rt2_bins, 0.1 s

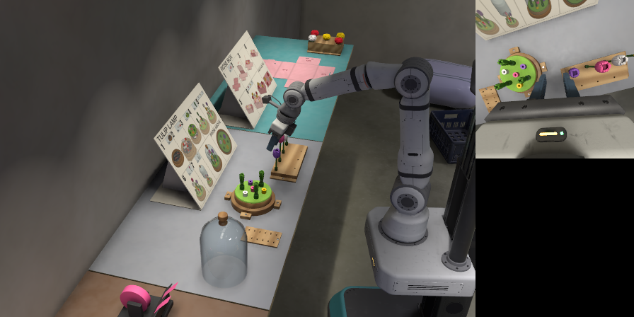R 507 -178 164, 31 -13 -94, -42 -91 -1, 34. Camera 546 1463 1209, 4 -83 -56, -100 -4 -1

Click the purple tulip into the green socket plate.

0 124 116 123 128 128 128 176
